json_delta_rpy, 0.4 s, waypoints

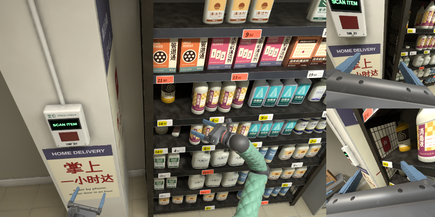R 468 -497 337, 100 4 -8, 3 -99 -12, 110. L 689 35 173, 55 -83 -7, -83 -52 -21, 110. Camera 97 291 1141, 47 -62 -63, -78 -63 3

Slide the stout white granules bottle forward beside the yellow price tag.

{"right": {"position": {"x": 100.9, "y": -20.1, "z": -122.7}, "rotation": {"roll": -4.3, "pitch": 8.8, "yaw": -27.1}}, "left": {"position": {"x": 0.4, "y": -0.6, "z": -0.6}, "rotation": {"roll": -0.1, "pitch": 0.0, "yaw": 0.0}}}
